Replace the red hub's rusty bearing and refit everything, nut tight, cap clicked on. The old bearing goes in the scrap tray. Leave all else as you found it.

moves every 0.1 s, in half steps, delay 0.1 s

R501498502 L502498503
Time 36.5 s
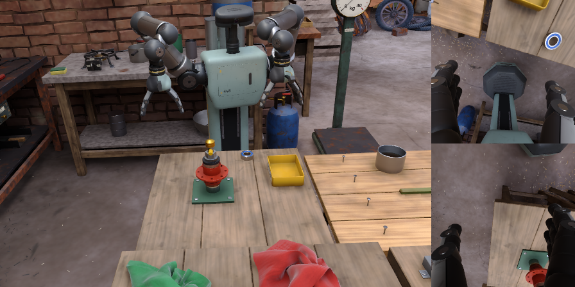C528 R441643594500600501598500521126t500425645i523574647m500574647r477574647e419573666 L556640596500600500402500479126t500576645i523426647m500426647r477426647e577574671

Ri500503499r500503499
Ri500511495r500511495
Ri500517491r500517491
Ri500519489r500519489
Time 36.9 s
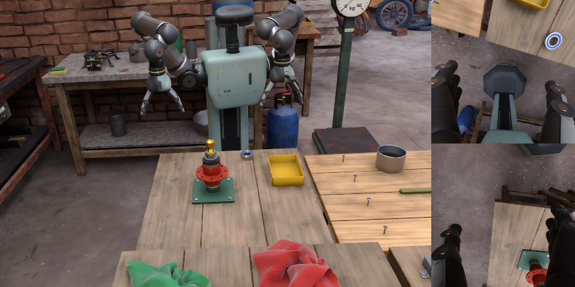C528 R440643594500600501598499521126t500425645i523579644m500574647r477579644e419573666 L556639596500600500402500479126t500576645i523426647m500426647r477426647e577574671

Ri500514491r500514491
Ri500512491r500512491 L501500502
Ri500509493r500509493
R502498503
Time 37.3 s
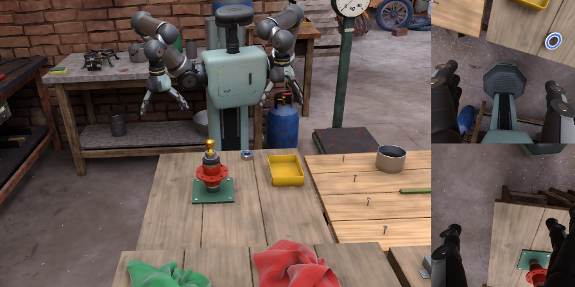C528 R440643594500600501598499521126t500424645i523597633m500574647r477597633e419573666 L556640596500600500402500479126t500576645i523426647m500426647r477426647e577574671

Ri500504497r500504497
R502494503 L500496504
R501488502e502492496 L500490504e499492498
R501480502e502482496 L502480503e500484496
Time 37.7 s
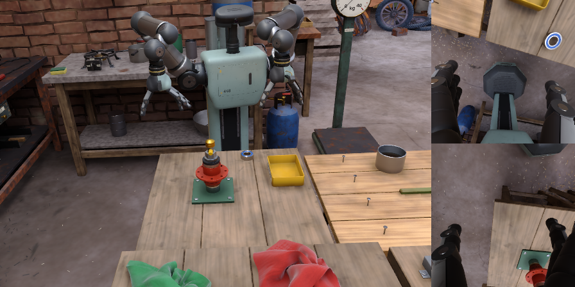C528 R441642594500600501598499521126t500424645i523603629m500574647r477603629e419573666 L556639596500600500402500479126t500576645i523426647m500426647r477426647e577574671

R502472503e500472496 L502470503e500474496
R502464503e500464496 L501464502e500466496
R501454502e502456496 L501456502e498458497
R499448503e507454496 L502450503e492456498
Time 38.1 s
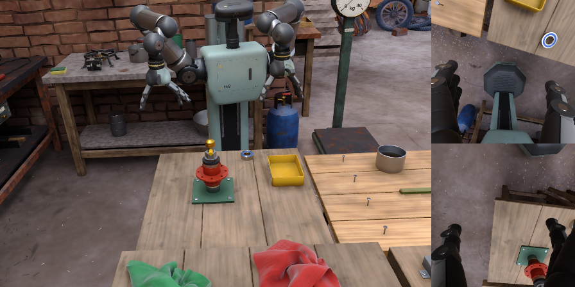C528 R441636594500600501598499521126t500424645i523603629m500574647r477603629e419567666 L556632596500600500402500479126t500576645i523426647m500426647r477426647e577568671

R502442503e511452498 L502444503e486456500
R502446503e508454497 L502446503e487458499
R501452502e505456497 L502452503e495460496
R501458502e501460494 L502458503e498462497
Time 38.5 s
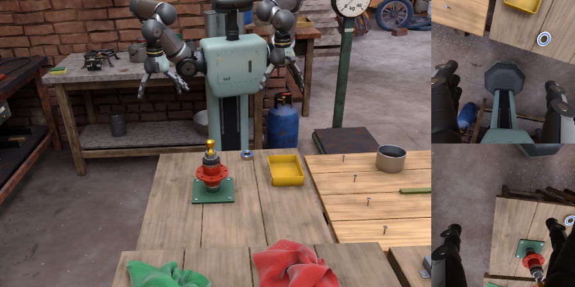C528 R441624594500600501598499521126t500424645i523603629m500574647r477603629e420556667 L556621596500600500402500479126t500576645i523426647m500426647r477426647e575558671

R502460503e501462494 L501462502e500462496
R502458503e502460496 L501460502e498462497
R502454503e505458497 L502456503e496460498
R502456503e502460496 L502456503e498460497
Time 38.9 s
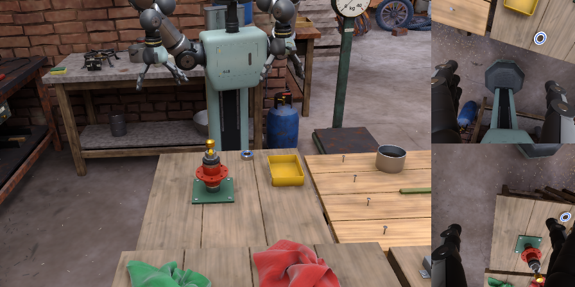C528 R441615594500600501598499521126t500424645i523603629m500574647r477603629e420548667 L556612596500600500402500479126t500576645i523426647m500426647r477426647e575549671

R501456502e502458496 L502456503e498460497
R501458502e501460494 L502460503e500462496
R501456502e504458495 L502458503e498460497
R502456503e504458495 L502456503e495460496
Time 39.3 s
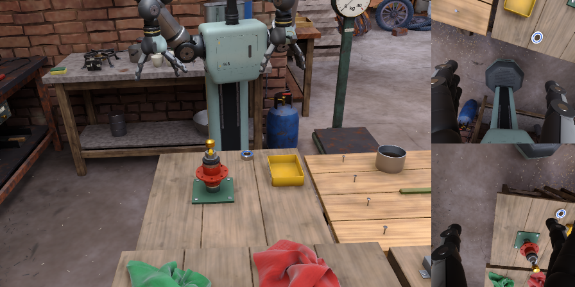C528 R440606594500600501598499521126t500424645i523603629m500574647r477603629e420538667 L556603596500600500402500479126t500576645i523426647m500426647r477426647e575540671

R502456503e502458496 L502456503e498460497
R502456503e501460494 L502456503e498460497
R502458503e501460494 L502458503e497462495
R502456503e502458496 L501458502e497462495
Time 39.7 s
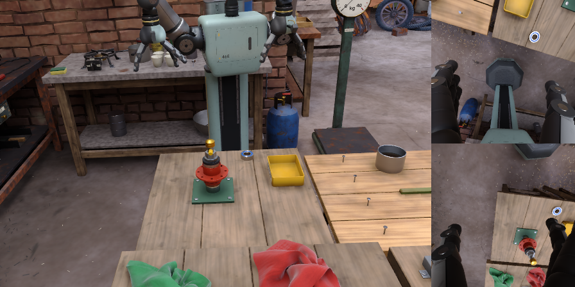C528 R441597594500600501598499521126t500424645i523603629m500574647r477603629e420529667 L556594596500600500402500479126t500576645i523426647m500426647r477426647e575531671

R502456503e502458496 L499458503e498460497
R502454503e504458495 L500456504e498460497
R502454503e504458495 L503454505e496460498
R501456502e504458495 L502456503e498460497
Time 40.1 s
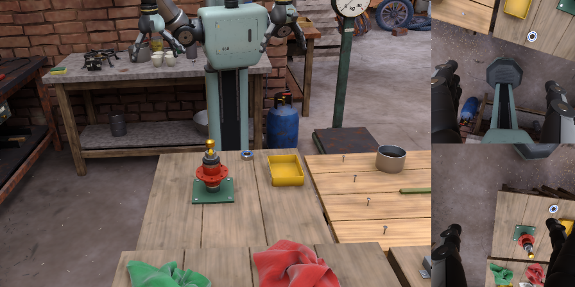C528 R441588594500600501598499521126t500424645i523603629m500574647r477603629e420520667 L556585596500600500402500479126t500576645i523426647m500426647r477426647e575522671

R501456502e502458496 L502456503e497460495
R502460503e500460496 L502460503e501462494
R502466503e496462493 L502466503e506462494
R502474503e496472493 L502478503e507472493
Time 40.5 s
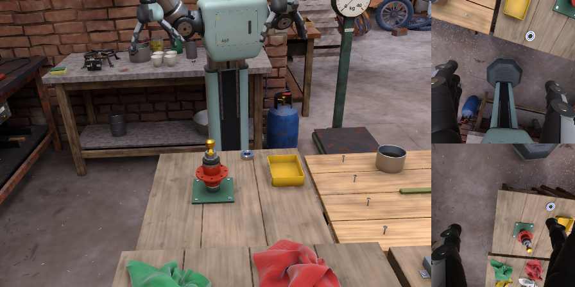C528 R441579594500600501598499521126t500424645i523603629m500574647r477603629e420511667 L556576596500600500402500479126t500576645i523426647m500426647r477426647e576512671

R502484503e500484496 L501486502e501486494
hold
hold
hold
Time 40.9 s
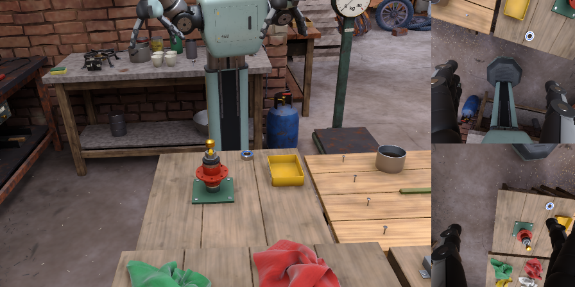C528 R441577594500600501598499521126t500424645i523603629m500574647r477603629e418507666 L556574595500600500402500479126t500576645i523426647m500426647r477426647e577508671

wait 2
R499496503
R493494504
R487494506497500499500
R482494509
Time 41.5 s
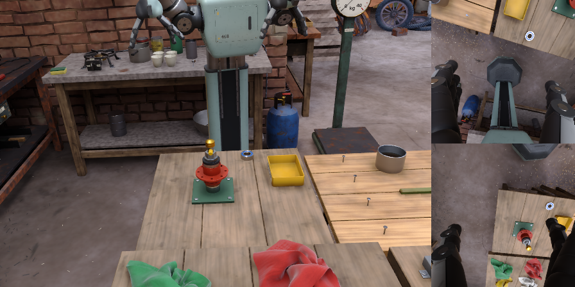C528 R440577594500600501598499521126t500424645i523603629m500574647r477603629e418507667 L556574595500600500402500479126t500576645i523426647m500426647r477426647e577508671

R474494512496498498500
R468494513496498498500
R462496515496498498500
R459496517495496496500
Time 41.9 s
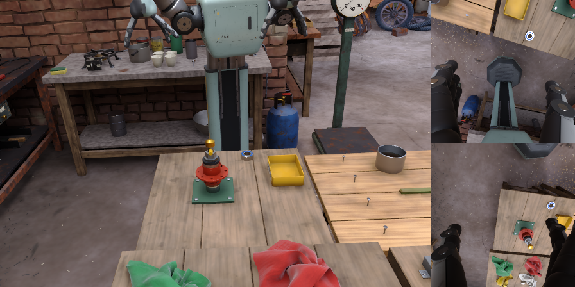C528 R434576596502600498598498522126t500424645i523603629m500574647r477603629e414508670 L556574596500600500402500479126t500576645i523426647m500426647r477426647e577508671

R455498519495496496500
R452500521495496496500e471510533
R450504525494494494500e469514537
R449508528494492494500e463520538
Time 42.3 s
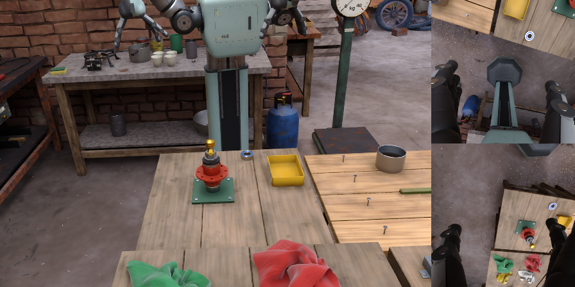C528 R424576599505600495597496525126t500424645i523603629m500574647r477603629e407510677 L556574595500600500402500479126t500576645i523426647m500426647r477426647e577508671

R449514528493492493500e459526536
R452520528493490493500
R456526531493488493500
R460532530492486491500
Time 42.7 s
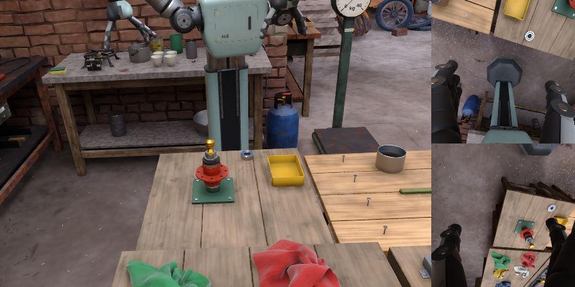C528 R413579604512599490595492531126t500424645i523603629m500574647r477603629e397516686 L556574596500600500402500479126t500576645i523426647m500426647r477426647e577508671

R466538529494484490500
R474544526494482490500
R485550524492478488500
R494554520491476489500
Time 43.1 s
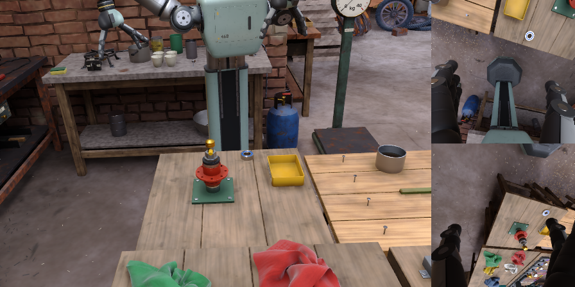C528 R405588610521597487589486543126t500424645i523603629m500574647r477603629e387527694 L556574596500600500402500479126t500576645i523426647m500426647r477426647e577508671

R504558517491472489500e461568513
R515558512490470488500e462574503
R529558508488466489500e466576495
R540558503486464490500e472576489
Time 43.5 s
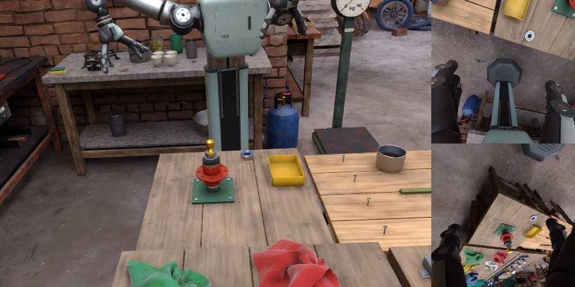C528 R406601613533593485577482561126t500424645i523603629m500574647r477603629e379542698 L556573596500600500402500479126t500576645i523426647m500426647r477426647e577508671

R551554498486460490500e477574479
R561548495485458491500e482570471
R570544491483456492500e486566466
R579540490481452493500e491564456
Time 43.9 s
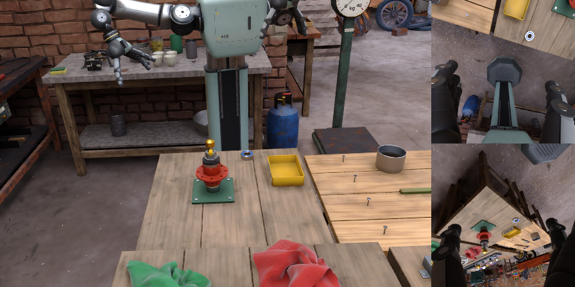C528 R416613612545589487554485583126t500424645i523603629m500574647r477603629e373557695 L556574596500600500402500479126t500576645i523426647m500426647r477426647e577508671

R585532491480452494500e498560449
R589524491477450498500e502550444
R592518491476448499500e506542439
R591512494474448500500e511532439
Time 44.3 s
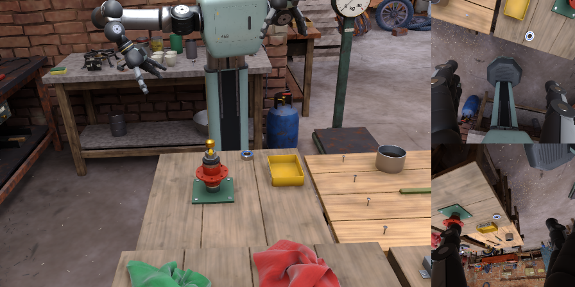C528 R434621610552585492519497598126t500424645i523603629m500574647r477603629e372570685 L556574595500600500402500479126t500576645i523426647m500426647r477426647e577508671

R590506497473446503500e516524435
R589502498473446506500e522516434
R584498501473446506500e523506436
R579494504472446508500e527496438
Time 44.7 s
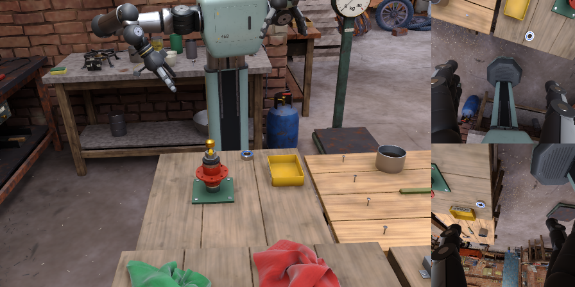C528 R453623608553585497479516596126t500424645i523603629m500574647r477603629e376575671 L556573596500600500402500479126t500576645i523426647m500426647r477426647e577508671

R573492506471448511500e528484440
R565492509471450511500e528478447
R559490510473450513500e529470448
R550490511474452514500e531466452
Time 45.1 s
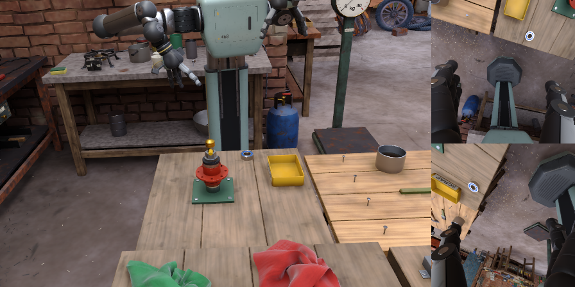C528 R469622609547588499443532576126t500424645i523603629m500574647r477603629e381572659 L556574595500600500402500479126t500576645i523426647m500426647r477426647e577508671

R541490509473456517500e532458458
R533492507474458519500e530460462
R526492507476460518500e531454471
R521492508477462519500e529452475
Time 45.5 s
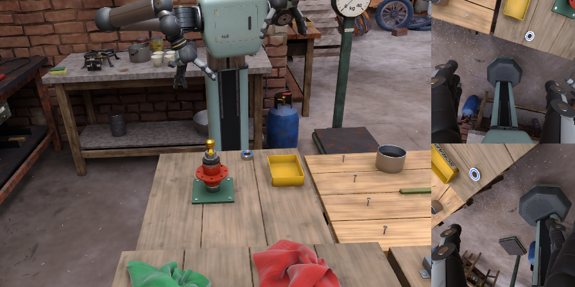C528 R477621610537593496417535544126t500424645i523603629m500574647r477603629e388564649 L556574595500600500402500479126t500576645i523426647m500426647r477426647e577508671

R514490508479464518500e530452481
R509490504480468520500e525454484
R504490502481472519500e525452491
R501490502483472518500e525456494
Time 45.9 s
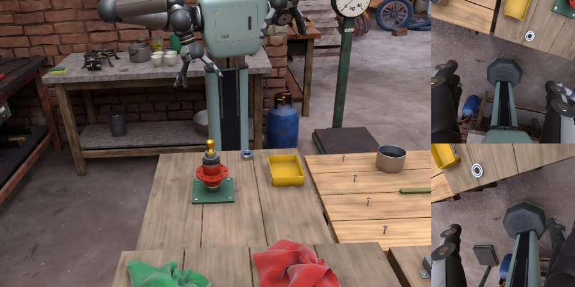C528 R480619611525596489405527515126t500424645i523603629m500574647r477603629e394554645 L556574596500600500402500479126t500576645i523426647m500426647r477426647e577508671

R498490501485476517500e521462496
R496492500485478517500e521462499
R496492500486482516500e517464501
R496490500490484514500e517468501
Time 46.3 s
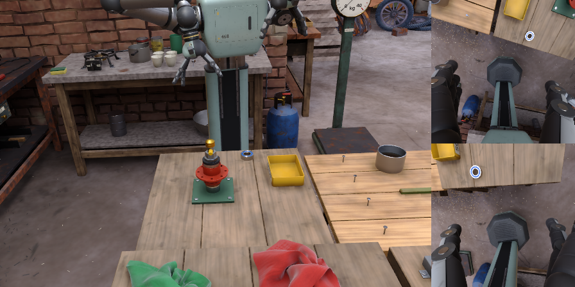C528 R479618610516597481401515494126t500424645i523603629m500574647r477603629e398545645 L556574595500600500402500479126t500576645i523426647m500426647r477426647e577508671

R493492500491486513500e515472502
R493492500493488512500e514476503
R496494500494492509500e513482501
R497494502495494508500
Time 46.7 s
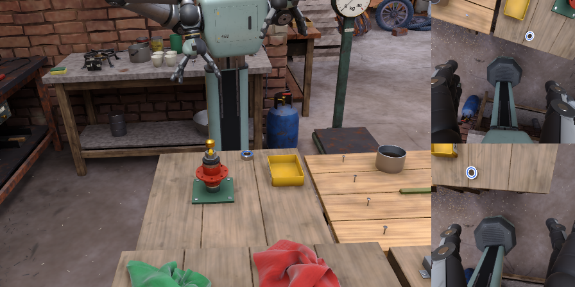C528 R477616609509597476402505482126t500424645i523603629m500574647r477603629e401538646 L556574596500600500402500479126t500576645i523426647m500426647r477426647e577508671

R498494501496496505500
hold
R501498502498498501500
hold
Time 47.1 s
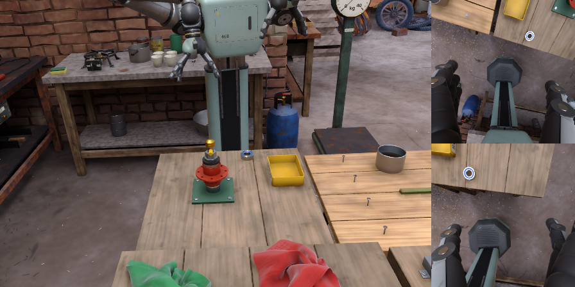C528 R476615609506596473402501479126t500424645i523603629m500574647r477603629e402537646 L556574596500600500402500479126t500576645i523426647m500426647r477426647e577508671

hold
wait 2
R503498505
R504496507
hold
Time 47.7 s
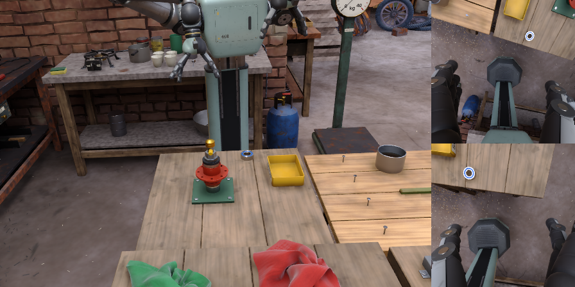C528 R476615609506596473402500479126t500424645i523603629m500574647r477603629e402537646 L556574595500600500402500479126t500576645i523426647m500426647r477426647e577508671

hold
hold
B502498499
B509493496
B519486491
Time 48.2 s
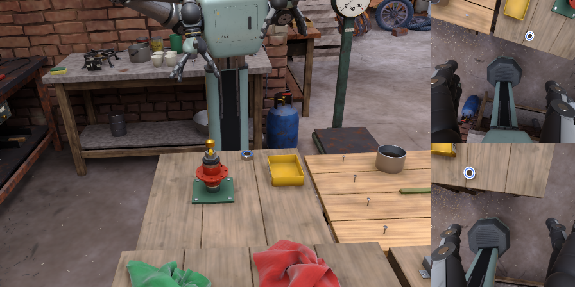C528 R476615609506596473402500479126t500424645i523603629m500574647r477603629e402536646 L556573595500600500402500479126t500576645i523426647m500426647r477426647e576508670

L498502497 B528478486
B536471481
B542467478
B548463476
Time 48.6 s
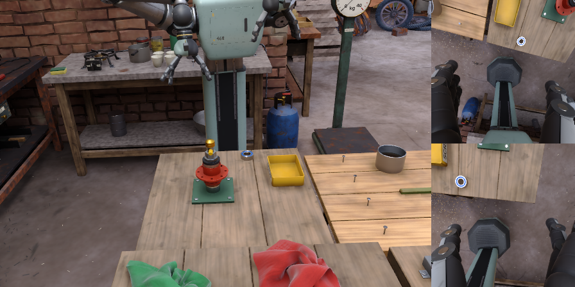C528 R466615598505596473402500482126t500424645i523603629m500574647r477603629e393536638 L545574581500600500402500483126t500576645i523426647m500426647r477426647e568509655

B550460475
B551459474
B550460474
B547463476
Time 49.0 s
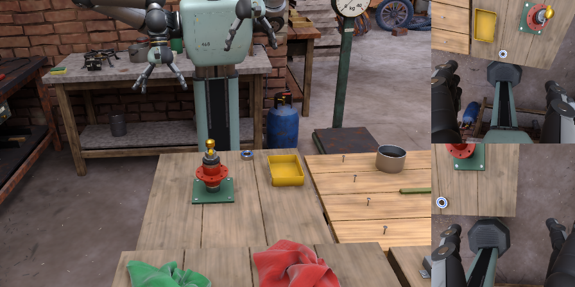C528 R444615578503596472401500490126t500424645i523603629m500574647r477603629e374536623 L521574555500600500400500490126t500576645i523426647m500426647r477426647e550508627

B543466478
B536471482
B529477485
B520485490
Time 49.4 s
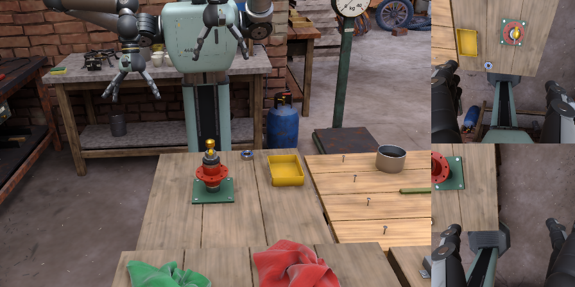C528 R423616561501596473400500497126t500424645i523603629m500574647r477603629e356536611 L498574533500600500400500497126t500576645i523426647m500426647r477426647e533508604

B511493494
hold
R506496506
hold
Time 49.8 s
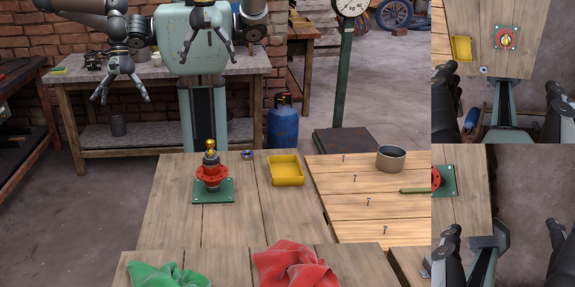C528 R416615557501596473400500499126t500424645i523603629m500574647r477603629e351536608 L491574527500600500400500499126t500576645i523426647m500426647r477426647e528508597

hold
hold
hold
hold
